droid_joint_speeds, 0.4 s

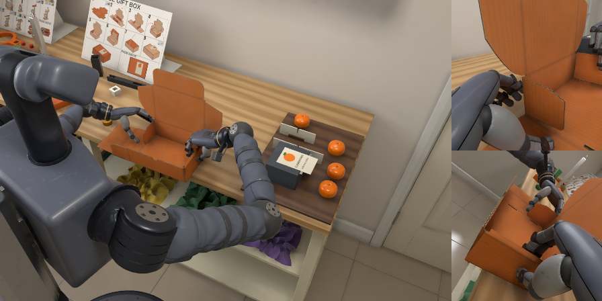R joints 58 18 -68 75 102 -61 -62, 509 65 850, -5 25 -97, -19 95 26, 8, tips 16 38 122, 23 60 124, 5 62 123, -10 43 56, -22 42 51. L joints 1 33 12 88 98 -65 -34, 500 305 826, 10 -71 -69, -89 25 -38, 74, tips 26 -6 125, 20 -98 125, 4 -92 125, -12 -89 122, -27 -90 109. Torso joints 674. Base. Camera -170 -604 1815, 56 45 -70, 64 -77 2

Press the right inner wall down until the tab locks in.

[0.31, -0.19, -0.32, 0.01, -0.45, -0.19, 0.58, 1.00, 0.001, 0.005, -0.003, 0.000, 0.003, 0.004, 0.001, 0.008, 0.006, 0.000, 0.000, 0.000, 0.000, 0.000, 0.000, 0.00, 0.00, -0.01, 0.01, -0.01, 0.00, 0.01, 0.19, 0.000, 0.000, 0.000, 0.000, 0.000, 0.000, 0.000, 0.000, 0.000, 0.000, 0.000, 0.000, 0.000, 0.000, 0.000, -0.001, 0.000, 0.000, 0.000]
